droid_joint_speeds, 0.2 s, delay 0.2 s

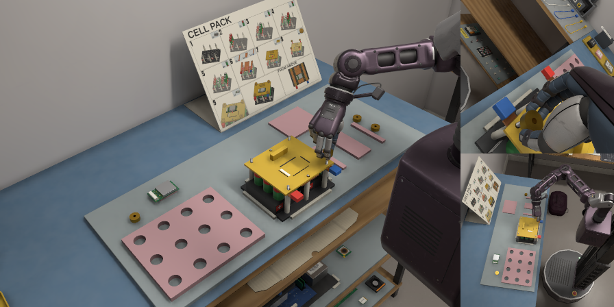R joints 91 49 -96 108 121 -65 -61, 405 -83 988, 0 0 -100, -38 93 0, 18, tips 13 24 104, 20 54 105, 5 54 105, -8 36 47, -18 35 43. Torso joints 677. Base. Camera -198 542 1708, 66 -39 -65, -54 -84 -4

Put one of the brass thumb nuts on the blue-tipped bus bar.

[0.00, 0.00, 0.00, 0.01, -0.01, 0.01, 0.00, 0.96, 0.000, 0.000, 0.000, 0.000, 0.000, 0.000, 0.000, 0.000, 0.000, 0.000, 0.000, 0.000, 0.000, 0.000, 0.000, 0.000, 0.000, 0.000, 0.00]
